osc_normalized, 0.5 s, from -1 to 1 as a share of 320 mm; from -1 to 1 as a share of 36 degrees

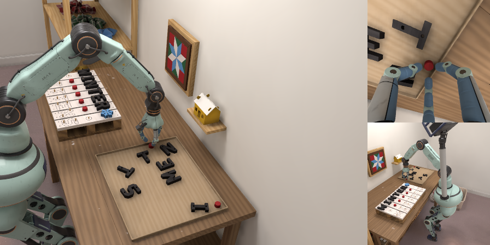R 506 -86 46, 0 0 -100, 7 100 0, 32, tips 0 -24 147, 21 12 146, -21 12 147. Base. Camera -41 -1250 1077, 42 70 -58, 88 -46 9

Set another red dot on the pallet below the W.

[0.003, -0.001, -0.043, 0.000, 0.000, 0.000, 0.55, 0.000, 0.000, 0.000, 0.000, 0.000, 0.000, 0.000, 0.000, 0.000, 0.000, 0.000, 0.000]
